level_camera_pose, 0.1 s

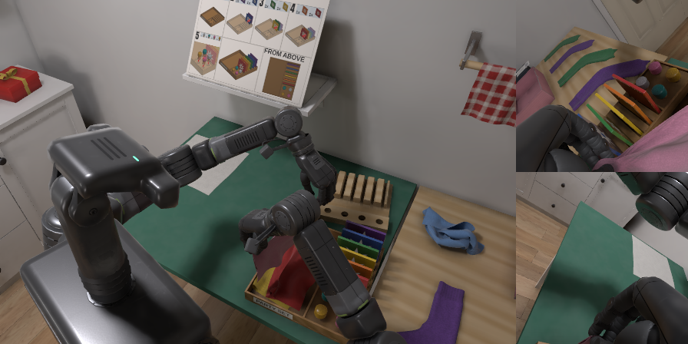R -28 768 580, 0 100 -1, -71 1 71, 0, tips 15 45 123, 22 56 125, 4 54 125, -12 49 122, -28 52 109. L 125 767 734, 1 100 -1, -71 1 71, 0, tips 16 -45 122, 22 -58 125, 4 -57 124, -12 -53 121, -28 -56 110. Base. Camera 956, -2 67 74, 100 3 0
R493692395500600499429501571000t500500500i500500500m500500500r500500500l500500500 L531692434501600499429501571000t500500500i500500500m500500500r500500500l500500500 B500500500

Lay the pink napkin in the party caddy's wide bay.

R496692394501600499426502568000t502516493i499488495m501495498 L533692434503600498426503568000t502486494i499511496m500503499
